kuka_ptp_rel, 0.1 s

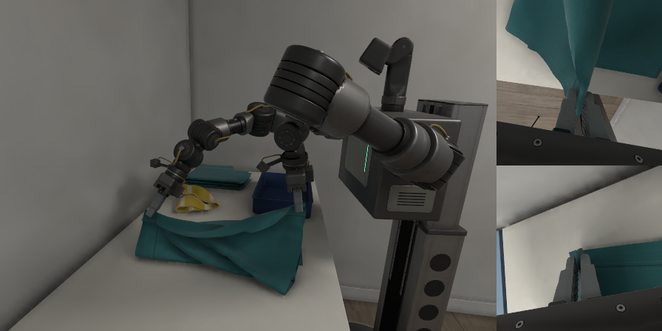R joints 96 -9 -112 44 -41 8 -20, 753 91 118, 47 40 -79, 1 -89 -45, 6. L joints 117 29 -97 140 -65 26 20, 325 143 180, -17 -12 -98, -9 -99 14, 10. Torso joints 661. Base. Camera 453 897 503, 2 -96 -27, -100 -3 3

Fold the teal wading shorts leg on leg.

R: PTP_REL {A1 -0.12, A2 0.89, A3 0.06, A4 0.80, A5 0.16, A6 0.16, A7 -0.36}
R: GRIP(4.7)
L: PTP_REL {A1 -0.69, A2 -2.66, A3 -0.01, A4 -0.90, A5 0.13, A6 -0.83, A7 1.34}
L: GRIP(5.5)
